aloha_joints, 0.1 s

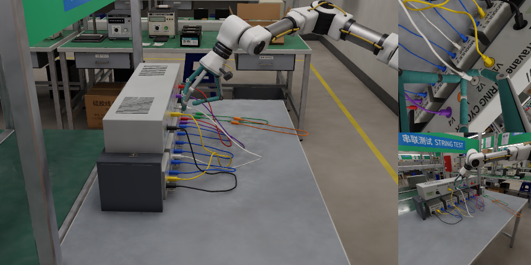R joints 124 37 -113 91 85 -58 48, 838 -179 972, 54 9 -84, 83 13 54, 12, tips 0 -16 168, 12 4 198, -9 2 197. Torso joints 220. Base. Camera 736 1152 1460, 4 -92 -40, -100 -4 0
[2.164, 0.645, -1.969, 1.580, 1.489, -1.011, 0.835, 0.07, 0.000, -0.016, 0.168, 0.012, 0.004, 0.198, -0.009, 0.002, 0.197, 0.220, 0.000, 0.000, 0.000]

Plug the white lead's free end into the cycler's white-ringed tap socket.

[2.153, 0.627, -1.962, 1.540, 1.498, -1.009, 0.813, 0.00, 0.000, -0.016, 0.168, 0.004, 0.003, 0.195, 0.000, 0.001, 0.194, 0.220, 0.000, 0.000, 0.000]
